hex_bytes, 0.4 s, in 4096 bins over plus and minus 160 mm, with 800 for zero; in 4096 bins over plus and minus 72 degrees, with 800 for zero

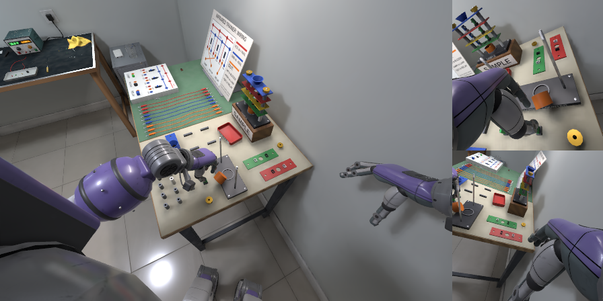R 322 405 154, -17 98 -3, -16 0 99, 96, tips 15 -12 123, 21 106 124, 4 106 125, -13 107 122. L -61 532 277, 3 100 -4, -66 -1 -75, 14, tips 16 -26 123, 16 -67 124, 6 -44 71, -10 -40 63. Base. Camera 605, 0 82 58, 100 0 0

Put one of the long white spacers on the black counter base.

8008008008008008000008008008008008008008008008008008008003FFA0B788801966817DFA7FB7F08057FC8138058018018218007FF825800800800
